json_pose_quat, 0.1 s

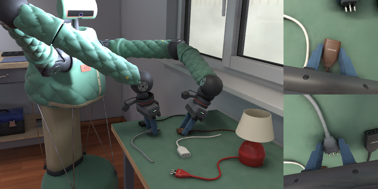R 743 -318 840, 12 21 -97, -86 51 0, 34. L 851 -250 835, -38 -30 -87, -61 79 0, 34. Camera 1217 -1206 1306, -48 82 -30, 86 51 0
{"right": {"position": [0.743, -0.318, 0.840], "rotation": [0.105, -0.490, 0.863, 0.062], "gripper": 0.034}, "left": {"position": [0.851, -0.250, 0.835], "rotation": [0.238, 0.314, -0.916, 0.081], "gripper": 0.034}}

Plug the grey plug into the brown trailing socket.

{"right": {"position": [0.758, -0.312, 0.841], "rotation": [0.109, -0.425, 0.897, 0.055], "gripper": 0.000}, "left": {"position": [0.851, -0.250, 0.834], "rotation": [0.237, 0.314, -0.916, 0.080], "gripper": 0.024}}
